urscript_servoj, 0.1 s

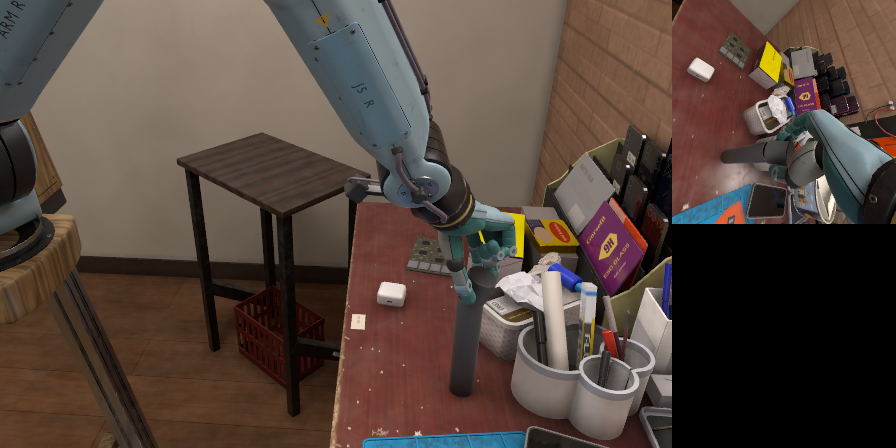R joints 27 43 40 120 -5 -8 -63, 783 57 190, 26 -13 -96, 50 86 2, 38, tips 15 20 125, 24 73 126, 7 73 126, -10 40 65, -21 39 58. Torso joints 682. Camera 654 -585 624, -7 87 -48, 100 8 0
servoj([0.4651, 0.7459, 0.6915, 2.0877, -0.0841, -0.1373, -1.1079])
rq_move(155)
set_thumb([0.015, 0.020, 0.125])
set_index([0.024, 0.073, 0.126])
set_middle([0.007, 0.073, 0.126])
set_ring([-0.010, 0.040, 0.065])
set_little([-0.021, 0.039, 0.058])
set_torso([0.682])

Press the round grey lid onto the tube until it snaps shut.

servoj([0.4322, 0.7291, 0.6594, 2.1130, -0.0793, -0.1940, -1.1164])
rq_move(161)
set_thumb([0.015, 0.022, 0.124])
set_index([0.024, 0.072, 0.126])
set_middle([0.007, 0.072, 0.125])
